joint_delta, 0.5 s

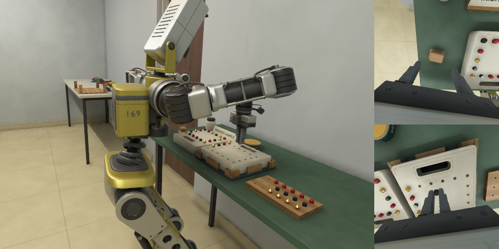R joints 107 18 -108 101 -76 75 -111, 399 -24 91, -1 0 -100, 18 -98 0, 12. L joints 78 99 -75 119 93 -92 21, 303 436 109, 0 0 -100, 0 -100 0, 76. Torso joints 351. Base. Camera -187 -879 429, 35 90 -27, 93 -35 5

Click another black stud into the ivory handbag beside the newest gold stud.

R477411505421500493513488 L501500501500501499500500 B500500500
